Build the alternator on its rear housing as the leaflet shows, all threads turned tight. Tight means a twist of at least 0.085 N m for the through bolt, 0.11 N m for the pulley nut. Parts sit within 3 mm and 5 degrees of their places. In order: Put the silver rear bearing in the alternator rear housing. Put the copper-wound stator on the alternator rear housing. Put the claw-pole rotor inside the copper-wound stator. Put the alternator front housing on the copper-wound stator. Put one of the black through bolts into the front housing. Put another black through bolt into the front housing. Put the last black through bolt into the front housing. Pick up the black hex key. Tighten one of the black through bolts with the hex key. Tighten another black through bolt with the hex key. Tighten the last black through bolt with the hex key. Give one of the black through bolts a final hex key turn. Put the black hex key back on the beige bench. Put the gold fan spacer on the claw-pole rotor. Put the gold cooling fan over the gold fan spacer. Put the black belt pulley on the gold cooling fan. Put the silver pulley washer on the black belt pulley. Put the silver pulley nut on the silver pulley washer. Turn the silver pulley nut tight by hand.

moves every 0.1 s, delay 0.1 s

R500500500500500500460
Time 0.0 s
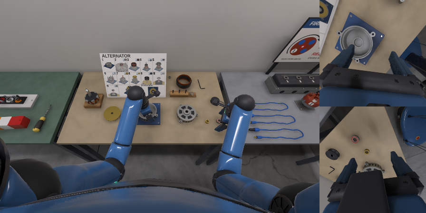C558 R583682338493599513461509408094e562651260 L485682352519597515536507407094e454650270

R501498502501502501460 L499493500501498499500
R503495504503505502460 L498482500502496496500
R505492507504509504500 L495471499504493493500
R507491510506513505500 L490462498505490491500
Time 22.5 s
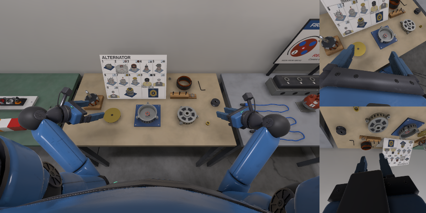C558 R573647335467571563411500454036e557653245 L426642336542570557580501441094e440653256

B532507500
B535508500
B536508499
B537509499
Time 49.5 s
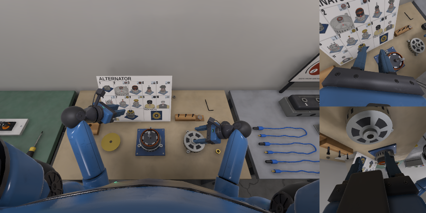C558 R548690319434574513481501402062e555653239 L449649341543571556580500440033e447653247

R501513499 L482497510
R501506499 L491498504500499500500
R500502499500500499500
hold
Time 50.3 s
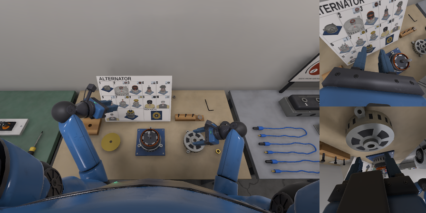C558 R548694319434575511484501401062e555653240 L444648344542571557581500441033e446653251

R501509499499500501500
R501510499
R500510500
R500510500
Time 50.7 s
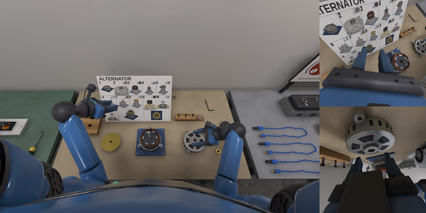C558 R548698319433574510484499401062e555653240 L444648344542571557581500441033e446653251

R500508500
R500507500
R500506500
hold
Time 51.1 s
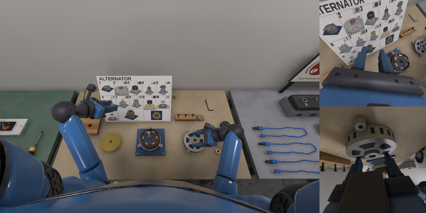C558 R548702319434574510484500401062e555653240 L444648344542571557581500441033e446653251

hold
R500500500500500500460
R500500500500500500460
R500500500500500500460
R500500499500500500460
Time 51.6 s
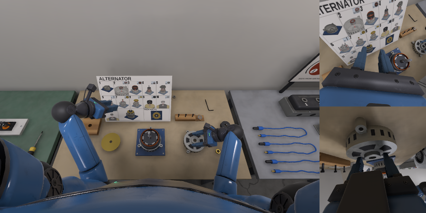C558 R548702319434574510484500401049e555653240 L444648344542571557581500441033e446653251

R500500500500500500460
R500500500500500500490
R500500500500500500490
R500500500500500500490
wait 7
R498487500500501500500
R495474500500502500500
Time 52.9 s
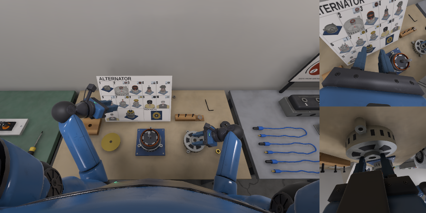C558 R548701319434574510484499401042e555653240 L444648344542571557581500441033e446653251

R486463501500504500500
R477457500500507500500
R469456500501508500500
R463460500501507501500
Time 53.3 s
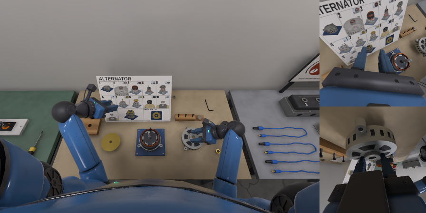C558 R541685319436575516476500403042e553653234 L444648344542571557581500441033e446653251

R461463501500507501500
R460465501500508501500
R458467501500508501500
R456469501500507501500
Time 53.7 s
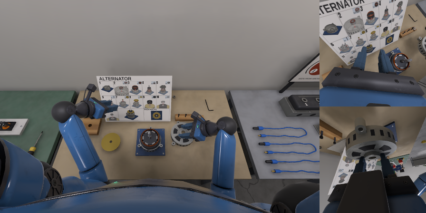C558 R525671320438575522466500406042e554653231 L444648344542571557581500441033e446653251

R454471501500507501500
R453474501500508501500
R452478501501508500500
R452483501501507500500
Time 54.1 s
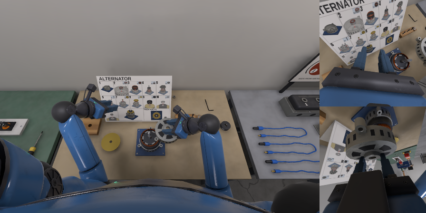C558 R505658320440575529455499411042e556653234 L444648344542571557581500441033e446653251

R457497501500506501500
R467510501500506501500
R482514501
R494511500500501500500
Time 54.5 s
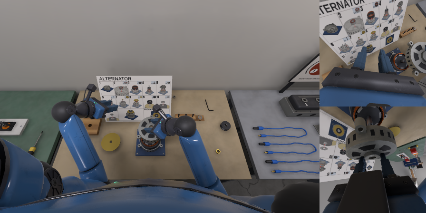C558 R487657320444574536446499416042e555653239 L444648344542571557581500441033e446653251

R500506501
R501503501
hold
hold
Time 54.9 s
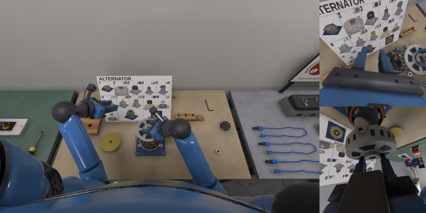C558 R485661320444574536445499417042e555653238 L444648344542571557581500441033e446653251

hold
hold
R499503499501500500500
R499508499
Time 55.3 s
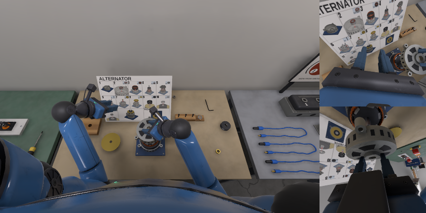C558 R485661320444575536445499417042e555653238 L444648344542571557581500441033e446653251

R500510499
R500511499
R500515499
R500518499
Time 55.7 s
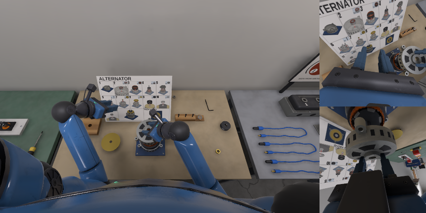C558 R484665320444574537445500417042e557653236 L444648344542571557581500441033e446653251

R501519499
R501519500
R501517500
R500514500
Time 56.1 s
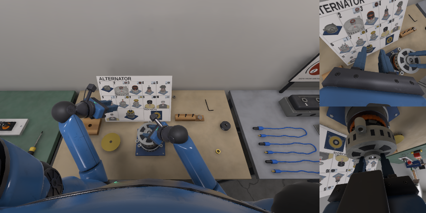C558 R484674320444574537445500416042e558653234 L444648344542571557581500441033e446653251

R500511499
R500510499
R501510499
R501509499
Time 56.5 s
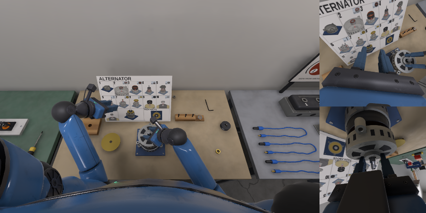C558 R484681320444574537445500417042e559653232 L444648344542571557581500441033e446653251

R501509500
R500509500
hold
R500501499
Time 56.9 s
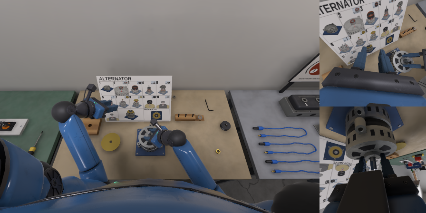C558 R484685320444574537445500417042e560653232 L444648344542571557581500441033e446653251

hold
hold
R500499500
hold
hold
hold
R500500500500500500513
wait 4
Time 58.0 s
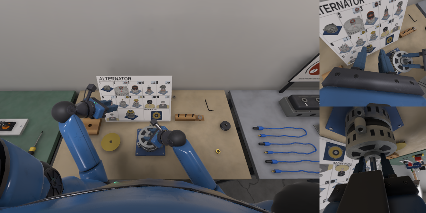C558 R484685321444574537445500417049e559653232 L444648344542571557581500441033e446653251

hold
hold
hold
R500488499 L511504502500501500500
R501475499500501500500 L525508505500503500500
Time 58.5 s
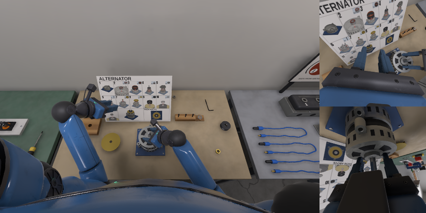C558 R485685320444574537445500417055e560653232 L444648344542571557581500441033e446653251

R507463501501502500500 L537512507500505500500
R516457503501504500500 L544515508500506500500
R529462505500506500500 L548516509500506500500
R541471506500508501500 L550517509501506500500
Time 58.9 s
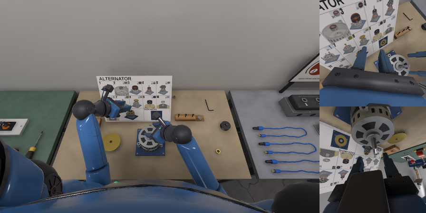C558 R492666322446574541440501420055e559653232 L464655348547571553575500434033e447653248

R548478507500508501500 L550517509501506500500
R551482508501508500500 L549517508500506500500
R552485508501509500500 L549518509500506499500
R552487508501509500500 L549519510500506499500
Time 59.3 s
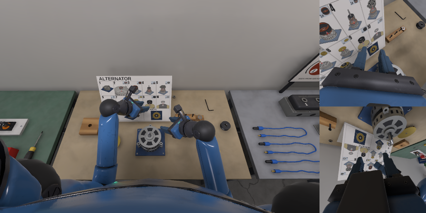C558 R511658324450573547431501427055e558653229 L484662351551571549569500428033e447653249

R553489509501508500500 L548518510500506500500
R553490509500508500500 L548519509500506500500
R553490509500509500500 L548520509500506499500
R554491509501509500500 L548520509500507499500
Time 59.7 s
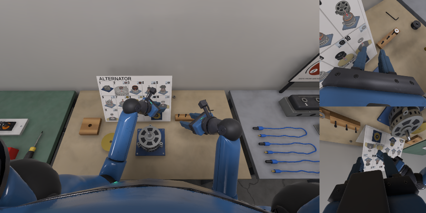C558 R535653328456572554423500437055e554652228 L505671355555571544562500422033e450653256

R554492508501508500500 L547522509500507500500
R554493508501508500500 L545523509501506500500
R552494508501508500500 L539525507501505500500
R548494508500508501500 L530525505500504500500
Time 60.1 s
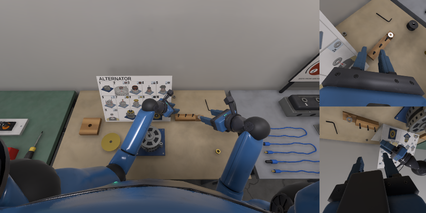C558 R561649331464571560415501448055e554653237 L528683359559571538554501416033e457651266

R537495506500506500500 L517518504500503499500
R524497504500504500500 L506511502
R512499502 L499505500
L498502499
